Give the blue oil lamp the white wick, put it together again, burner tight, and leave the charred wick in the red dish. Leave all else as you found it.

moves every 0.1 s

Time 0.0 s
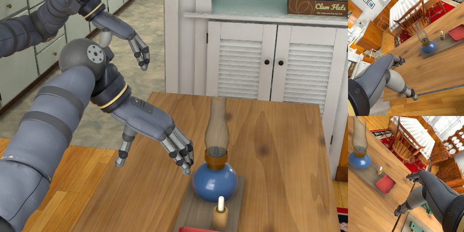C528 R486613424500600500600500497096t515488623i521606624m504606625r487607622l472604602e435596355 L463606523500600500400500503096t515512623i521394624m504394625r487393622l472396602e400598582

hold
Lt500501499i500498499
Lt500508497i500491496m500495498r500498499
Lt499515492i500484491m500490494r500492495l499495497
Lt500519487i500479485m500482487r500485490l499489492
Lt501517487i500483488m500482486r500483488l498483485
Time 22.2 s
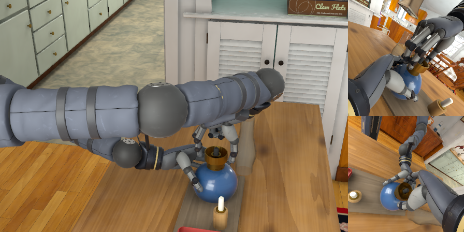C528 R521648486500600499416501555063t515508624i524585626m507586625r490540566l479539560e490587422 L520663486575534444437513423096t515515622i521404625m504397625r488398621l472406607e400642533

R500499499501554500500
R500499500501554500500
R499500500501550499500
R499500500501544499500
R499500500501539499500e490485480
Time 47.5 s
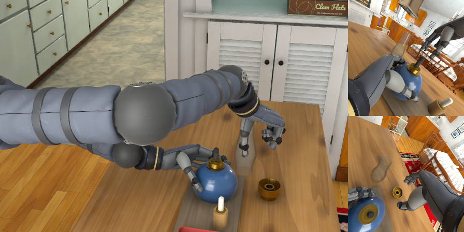C528 R544640484500600500588500548062t515508624i523585626m507585625r490541564l478539558e484577402 L520663486575534444437512423096t516516622i522405626m505398625r488399621l473407608e400642533

R466482503500505500500r500499501l501500501e494491489
R462492503r500499501
R460499503500501501500l500500501
R465502503
R473502502
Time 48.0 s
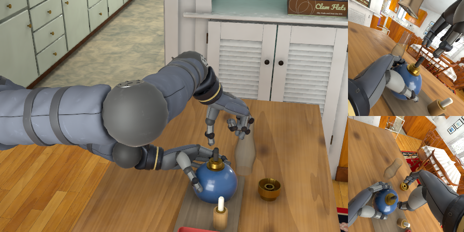C528 R525636485501600501590499543062t515508624i523585626m507585625r490540566l479539560e482575397 L520663486575534444437512423096t516516622i522405626m505398625r488399621l473407608e400642533

R485501501
hold
hold
hold
hold
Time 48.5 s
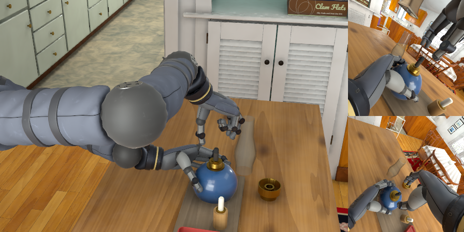C528 R521636485500600500590500543062t515508624i523585626m507585625r490540566l478539560e481575396 L520663486575534444437512423096t516516622i522405626m505398625r488399621l473407608e400642533

R499512500t500505500i500496500m500495500
R499523499
R500527499i500496500m500495500
R501523499t500504500i500495500m500495500
R500514499t500504500i500495500m500495500
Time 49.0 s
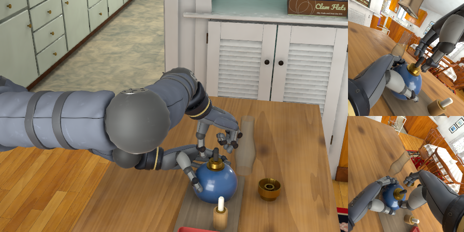C528 R521646485500600500590500543051t515513625i523580626m507579625r490540566l478539560e483578397 L520663486575534444437512423096t516516622i522405626m505398625r488399621l473407608e400642533

Rt500504500i500495500m500495500
Rt500504500i500494500m500495500
Rt500504500i500494500m500495500
Rt500504500i500494500m500495500
Rt500505500i500494500m500495500
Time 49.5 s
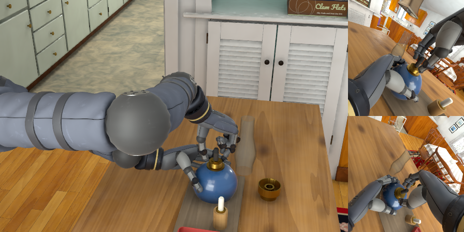C528 R521647485500600500590500543037t515519625i523571626m507571625r490540566l478539560e483578397 L520663486575534444437512423096t516516622i522405626m505398625r488399621l473407608e400642533

Rt500505500i500494500m500495500
Rt500505500i500494500m500495500
Rt500505500i500494500m500495500 Lt497464506m503515500r500504500l502502501
Rt500505500i500494500m500495500
Rt500505500i500494500m500495500
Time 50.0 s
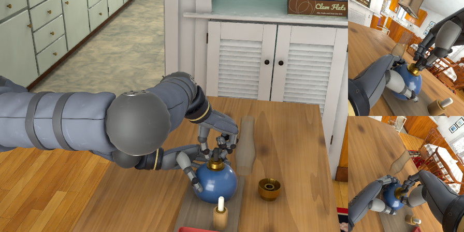C528 R521647485500600500590500543021t515527625i523562626m507563625r490540566l478539560e483578397 L520663486575534444437512423096t516516622i522405626m505398625r488399621l473408608e400642533

Rt500505500i500494500m500495500 Lr501505501l501503501
Rt500505500i500493500m500495500
Rt500505500i500493500m500495500
Rt499506500i500494499m500495500
Rt499506500m500495500
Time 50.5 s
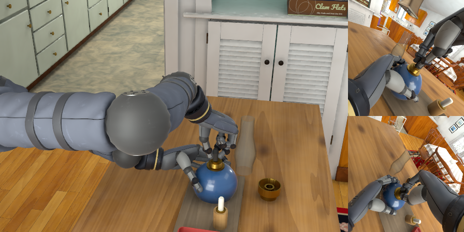C528 R521647485500600500590500543006t515533625i524553626m507556626r490540566l478539560e483578397 L520663486575535444437513423096t516516622i522405626m506398625r488399621l473408608e400642533

Rt500504499i499496499m500498499
Rt501510496i499495498m499496497r500500498l501500498
R500499500t501511496i498494498m499495496r500500497
R500489500m499494497l501501497
R500476500t501511497i499494498m500492497r500500497
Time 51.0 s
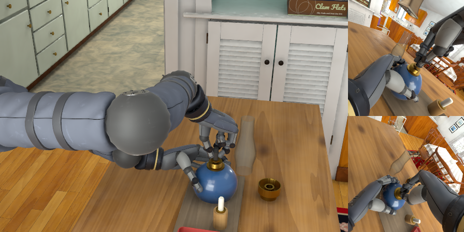C528 R521645485500600500590500543003t515535624i524550626m506556625r490540563l479539557e482578397 L520663486575535444437513423096t516516622i522405626m506398625r488399621l473408608e400642533

R500467498i499494498r500500497l501500497
R499466494501500501500t501512496r500500497l500500498
R497477479507502503500r500500497l500500498
R494492462512503504500r500501497l500500498
R492501451516503505500t502513496m499492496l500501498
